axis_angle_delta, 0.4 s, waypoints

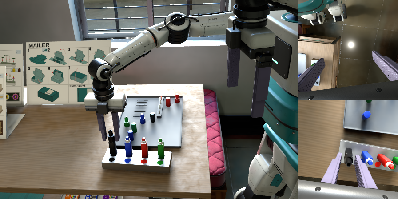R 629 -139 891, 0 0 -100, -96 28 0, 34. L 310 207 1200, 0 0 -100, 0 100 0, 128. Base. Camera 599 831 1591, -10 -86 -51, -99 16 -7

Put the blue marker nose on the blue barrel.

right position: -1.1 -0.8 4.0; rotation: 0.10 0.24 0.96 0.1
left position: -0.1 0.0 0.0
base: 0.0 0.0 0.0
